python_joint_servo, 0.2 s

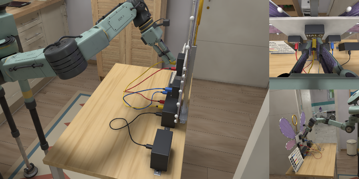R joints 8 108 -78 95 71 -91 -104, 751 365 275, 62 12 -78, 18 -98 0, 13. Torso joints 615. Base. Camera 1003 -451 675, -37 74 -55, 89 45 1
arm.servo_j([0.146, 1.883, -1.359, 1.654, 1.241, -1.592, -1.823])
arm.gripper.move(0.013)
torso.move(0.615)
base.move(0.000, 0.000, 0.000)

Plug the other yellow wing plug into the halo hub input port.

arm.servo_j([0.148, 1.875, -1.368, 1.647, 1.211, -1.574, -1.825])
arm.gripper.move(0.000)
